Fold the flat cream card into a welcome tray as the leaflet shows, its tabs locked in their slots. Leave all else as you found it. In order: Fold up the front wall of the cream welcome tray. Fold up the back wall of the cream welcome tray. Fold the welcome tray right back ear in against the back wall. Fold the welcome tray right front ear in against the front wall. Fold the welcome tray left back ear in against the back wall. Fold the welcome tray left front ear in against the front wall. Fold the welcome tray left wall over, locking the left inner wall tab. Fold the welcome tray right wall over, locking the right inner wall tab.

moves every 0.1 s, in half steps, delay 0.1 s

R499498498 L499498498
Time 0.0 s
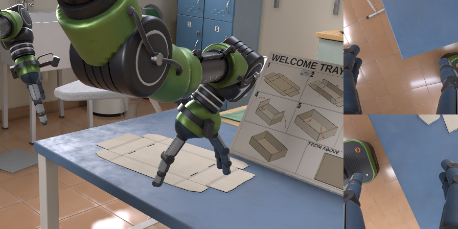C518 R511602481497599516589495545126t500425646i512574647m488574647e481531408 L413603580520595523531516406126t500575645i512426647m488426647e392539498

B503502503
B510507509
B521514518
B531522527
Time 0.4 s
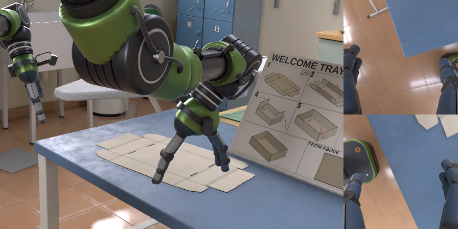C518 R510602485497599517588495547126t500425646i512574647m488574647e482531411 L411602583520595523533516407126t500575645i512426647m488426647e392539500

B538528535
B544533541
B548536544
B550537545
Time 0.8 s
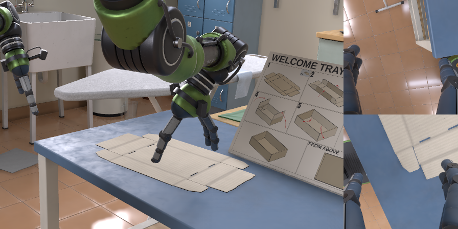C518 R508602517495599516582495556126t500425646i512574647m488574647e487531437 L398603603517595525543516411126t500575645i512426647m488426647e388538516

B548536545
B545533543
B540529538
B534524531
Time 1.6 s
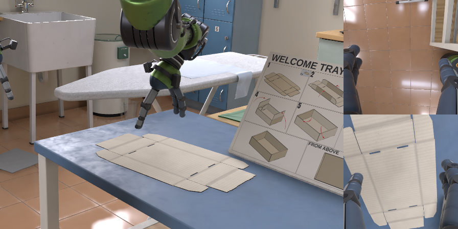C518 R494603571492599514570496571126t500425646i512574647m488574647e488531491 L369603634512595528559515421126t500575645i512426647m488426647e375539548

hold
hold
hold
hold
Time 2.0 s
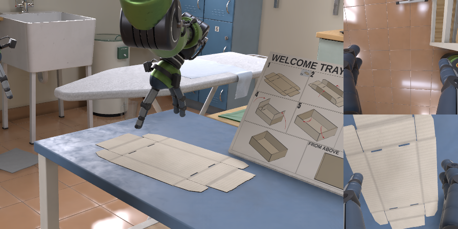C518 R494602569492599515570495571126t500425646i512574647m488574647e488531491 L369602633512595528559516421126t500575645i512426647m488426647e375539548

R500500500
hold
hold
hold
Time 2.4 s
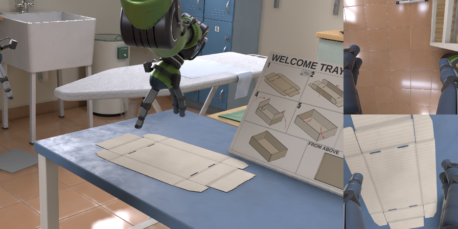C518 R494602570492599514570495571126t500425646i512574647m488574647e488531492 L369603634512595528559515421126t500575645i512426647m488426647e375539549

hold
hold
R501502484497512497500t500501500i500499500m500499500 L537502480501498498500t500498500i500502500m500502500
R501504467494524492500t500510500i500490500m500490500 L575504458501496498500t500490500i500510500m500510500
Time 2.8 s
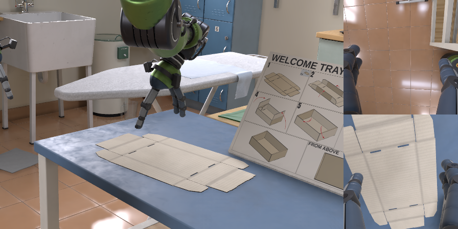C518 R494602570492599515570495571126t500425646i512574647m488574647e488531492 L370603633512595528559516421126t500575645i512426647m488426647e375539549

R501506454493532489500t500512500i500488500m500488500 L606506440499494498500t500488500i500512500m500512500
R502506452493534489500t500511499i500489499m500489499 L611504437499492496500t500489500i500511500m500511500
R502508452491534489500t500510499i500490499m500490499 L611506437499492496500t500498500i500501500m500501500
R501508454491534489500t500511500i500489500m500489500 L610510439499492496500t500490501i500507501m500507501
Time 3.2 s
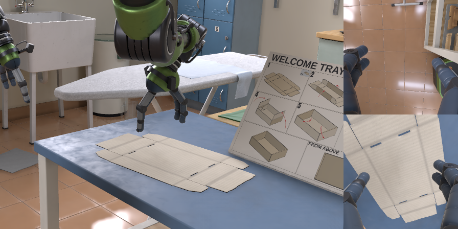C518 R494603562500599511582494557105t500438646i512560647m488560647e486536484 L387604624513595528563514423106t500562646i512439647m488439647e382544538

R500508456491534489500t500512500i500488500m500488500 L609510443499494496500t500497500i500501500m500501500
R500508456491534489500t500512500i500488500m500488500 L609510443500494494500t500491501i500507501m500507501
R501508454491534489500t500512500i500488500m500488500 L609508441502494494500t500501499i500501499m500501499
R501508454493534489500t500512500i500488500m500488500 L610508439501494496500t500495500i500504500m500504500
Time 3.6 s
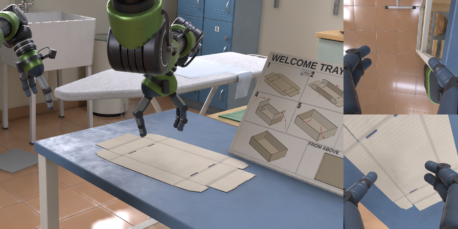C518 R495605555509600504592490539076t500453645i512546646m488546646e484540477 L407606614514595528566513426095t500556647i512443648m488443648e387547526

R501508454493534489500t500512500i500488500m500488500 L611506437499494496500t500486500i500510501m500510501
R503508455491534489500t500502500i500498500m500498500 L610508439499492496500t500502499i500499499m500499499
R502508457491534489500t500510498i500492499m500492499 L610508439500492494500t500507499
R502508457491534489500t500502500i500499500m500499500 L609508441500494494500
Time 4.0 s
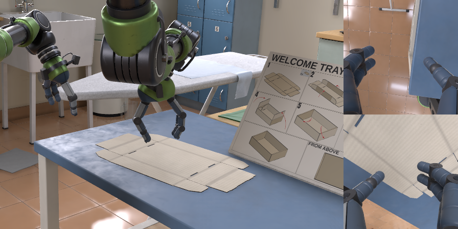C518 R495607547516599496597485519056t500463645i512536647m488536647e482543470 L426608604514595529570511429087t500551646i512447647m488447647e389549517

R501510454491534489500t500510498i500492499m500492499 L608508440500494494500
R503508455491534489500t500501501i500498501m500498501 L608508440499494496500i500499500m500499500
R503508455491534489500t500506499i500495499m500495499 L609508441500494494500
R502508457491534489500t500498501i500501500m500501500 L609508441500494494500
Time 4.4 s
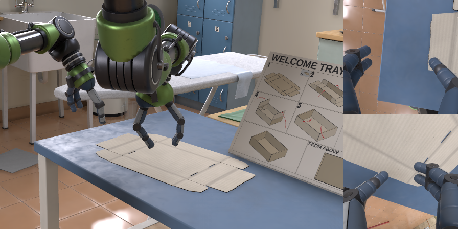C518 R496608539520597486598479500043t500470645i512530646m488530646e480545464 L446609594515595529573510432097t500558646i512443646m488443646e389549511

R502508457493534489500i500501500m500501500 L609508441500494494500
R500508456491534489500 L609508441499492496500
R501508454491532487500 L609508441499492496500
R503508455491532487500 L609508441499494496500
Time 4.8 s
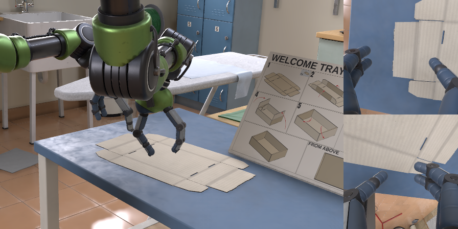C518 R496610532523594476594472481044t500469645i512530646m488530646e479547458 L465611583515594529576508436098t500558645i512443646m488443646e390549510

R503510455491534489500 L609508441502494494500
R502508459493532489500 L604508445502494494500
R500506471494522492500 L572506461
L537500480
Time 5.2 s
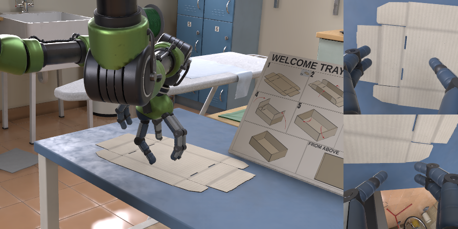C518 R497612524524591467587465465045t500469645i512530646m488530646e477548453 L484613573516594531579506439098t500558645i512443646m488443646e394549512

L509500492499500498500
hold
hold
hold
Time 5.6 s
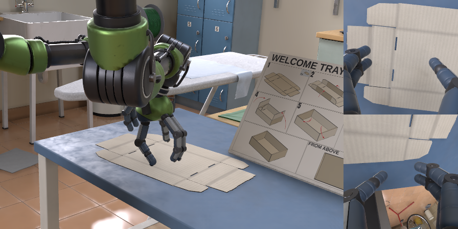C518 R497612523524591466585463463045t500469645i512530646m488530646e477548452 L487613572517594530579505439098t500558645i512443646m488443646e395549513

L500498500
hold
R499498496 L500496500
hold
hold
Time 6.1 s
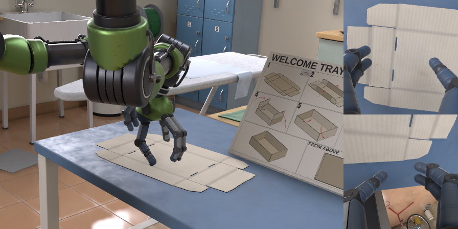C518 R497612523524591466585463463045t500469645i512530646m488530646e477548452 L487613572517594530579505439098t500558645i512443646m488443646e395549513

hold
R499508498 L497522495
R499516496 L497546491
R497522495 L495556490
R498522493 L497550491
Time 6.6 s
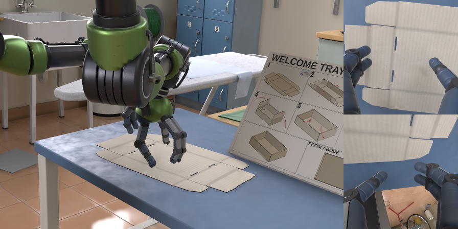C518 R497613523524591465585463463045t500469645i512530646m488530646e477548452 L486616572517594530579505439098t500558645i512443646m488443646e395549513

R498524493 L495538490
R498522493 L493530489
R497516495 L490526491
R499508498
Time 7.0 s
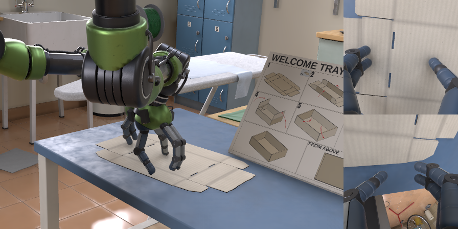C518 R496617522524591465585463463045t500469645i512530646m488530646e477548452 L486622571519593530579504439097t500557645i512443646m488443646e396548513

Lt500501500
Lt500502500
Lm500501501
hold
Lt500503501
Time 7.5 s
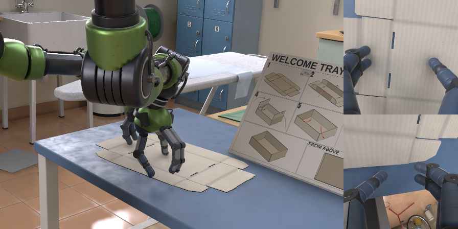C518 R496618521524591466585463463045t500469645i512530646m488530646e477548452 L486622571519593531579504439097t500557645i512443646m488443646e396549513

R500504500
R499512502 Lm500501502
R501516504
R504512507 L492526491t500503500
R508504509
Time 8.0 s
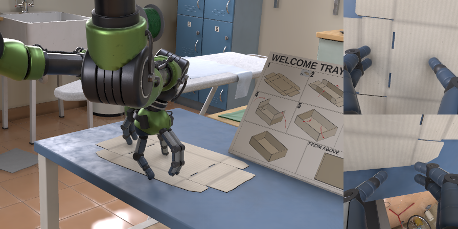C518 R496620522524591466585463463044t500470645i512530646m488530646e477548452 L486622571519593531579504439097t500557646i512443646m488443647e395549513

R511502512 L492526491t500504500
R511502512t500498500
R509500511
R509496511t500497501 Lt500504499m500501500
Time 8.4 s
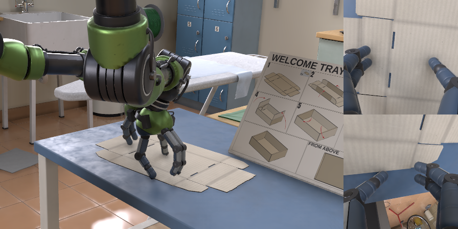C518 R497620523524591465586464463044t500470645i512530646m488530646e478548454 L486622571519593531579504439097t500557646i512443646m488443647e396549513

R509490511502502499500 Lt500505499
R509484511
R509478513
R508472517
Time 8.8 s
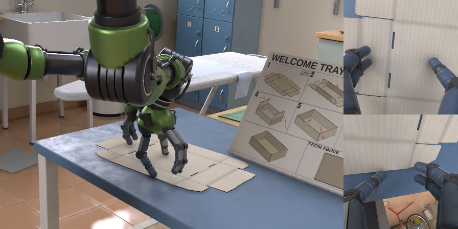C518 R498619523523590464586464464046t500467646i512530646m488530646e478548455 L486622571519593531579504439097t500557646i512443646m488443646e396549513

R511468520
R513466525 Lt500506499
R515468521
R511478512t500501499
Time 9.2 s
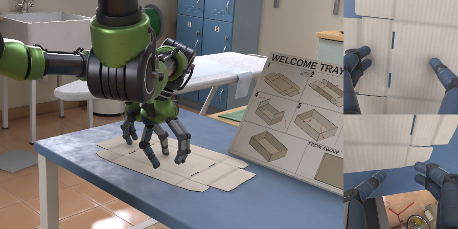C518 R500614526524591466585464463046t500467646i512530646m488530646e478547456 L486622571519593531580504439099t500559645i512443646m488443646e396549513

Lt500504500
Rt500501500
hold
R500500500 Lt500503500
hold
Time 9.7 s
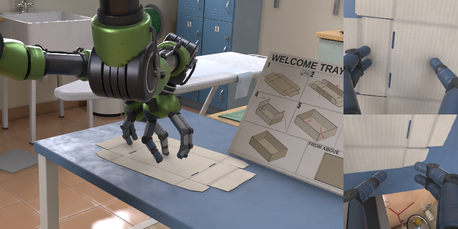C518 R501612527524591466585463462045t500468646i512530646m488530646e479547457 L486622571519593531579504439099t500559645i512443646m488443646e396549513

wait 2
R502500501
hold
Lt500503500m500501502
R500500500
hold
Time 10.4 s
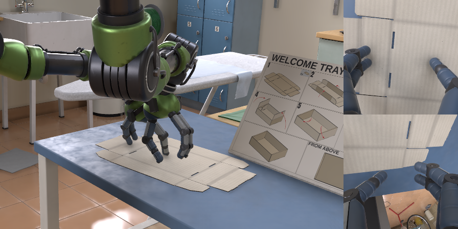C518 R501612528524591466585463462045t500468646i512530646m488530646e479547458 L486622571519593531580504439098t500558645i512443646m488443647e396549513

Lt500503500m500501501
R497500497
R488498484
R480496469
R478508468
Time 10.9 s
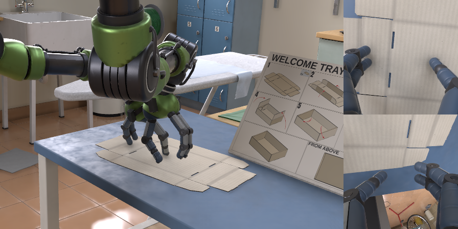C518 R500611527524591466585463462045t500468646i512530646m488530646e479547457 L486622571519593531580504440098t500558646i512443646m488443647e396549513

R483526474
R488540484
R493544489
R497538495 Lm500502500
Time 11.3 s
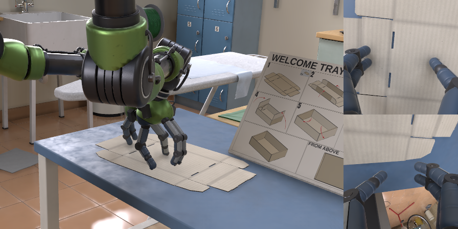C518 R497615522524591466585463462045t500468646i512530646m488530646e477548452 L486622571519593531580504440098t500558646i512443646m488443647e396549513

R502528501
R507516506
R507508511
R511504512
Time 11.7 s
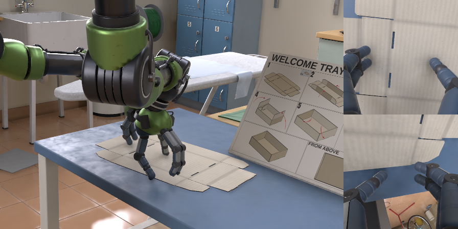C518 R497620522524591466585463462044t500469645i512530646m488530646e477548453 L486622571519593531579504439099t500559646i512443646m488443646e396549513

R514504515 Lt500502500
R513502512t500497500
R512500514
R511496514
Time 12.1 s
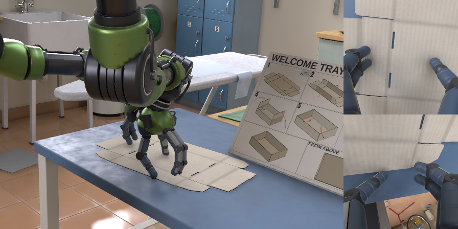C518 R498620523523591465586464463044t500470645i512530646m488530646e478547455 L486622571519593531580504440099t500559646i512443646m488443646e396549513

R511488514t500498501
R509480513t500498501 Lm500502501
R508474515
R509470519
